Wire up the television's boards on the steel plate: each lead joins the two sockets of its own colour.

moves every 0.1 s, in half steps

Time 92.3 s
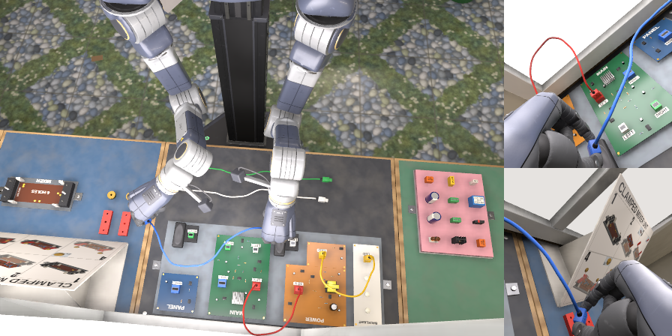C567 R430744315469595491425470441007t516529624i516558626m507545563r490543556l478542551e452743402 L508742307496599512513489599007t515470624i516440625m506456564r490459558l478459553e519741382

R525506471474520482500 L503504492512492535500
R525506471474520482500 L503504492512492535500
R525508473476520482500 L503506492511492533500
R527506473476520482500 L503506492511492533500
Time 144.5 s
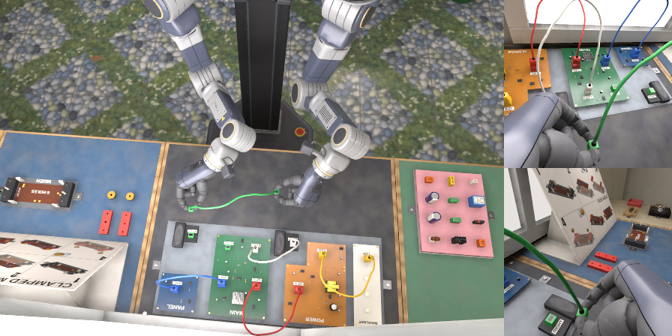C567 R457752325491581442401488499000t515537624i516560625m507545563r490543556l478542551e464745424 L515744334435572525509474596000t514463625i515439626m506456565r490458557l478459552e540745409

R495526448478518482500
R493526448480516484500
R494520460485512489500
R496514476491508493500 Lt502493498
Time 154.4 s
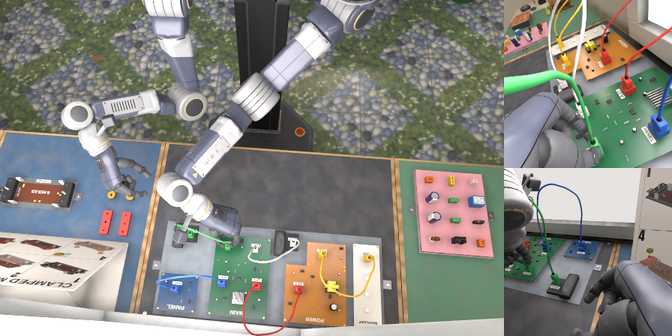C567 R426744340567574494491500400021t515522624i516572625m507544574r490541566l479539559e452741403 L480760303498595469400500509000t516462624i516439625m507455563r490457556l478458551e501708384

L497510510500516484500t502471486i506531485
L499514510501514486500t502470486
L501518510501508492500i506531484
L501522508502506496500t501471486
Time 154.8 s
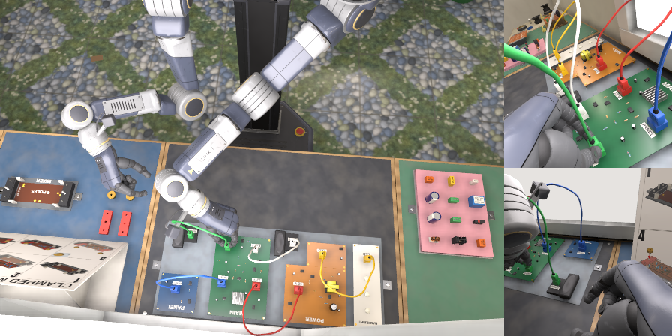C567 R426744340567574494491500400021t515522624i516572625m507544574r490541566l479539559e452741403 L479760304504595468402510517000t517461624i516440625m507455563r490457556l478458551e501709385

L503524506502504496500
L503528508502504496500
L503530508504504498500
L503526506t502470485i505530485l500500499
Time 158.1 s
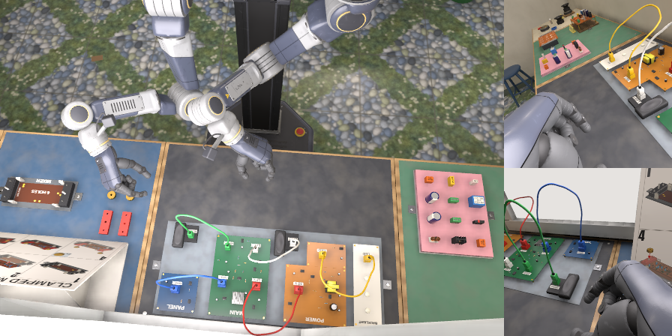C567 R426744340567574494491500400021t515522624i516572625m507544574r490541566l479539559e452741403 L501742344503595469402508516028t515483624i515423625m507456574r490460566l478461560e507730426

hold
hold
hold
hold
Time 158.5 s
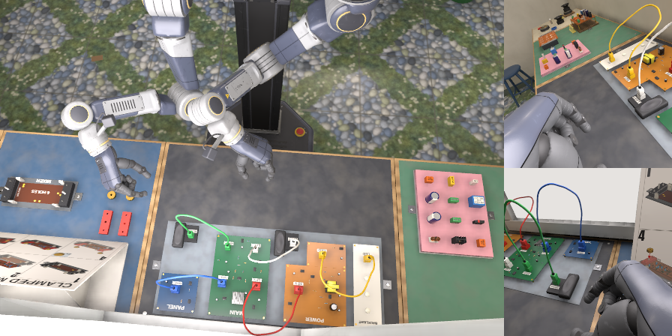C567 R426744340567574494491500400021t515522624i516572625m507544574r490541566l479539559e452741403 L501742344503595469402508516028t515483624i515423625m507456574r490460566l478461560e507730426

done
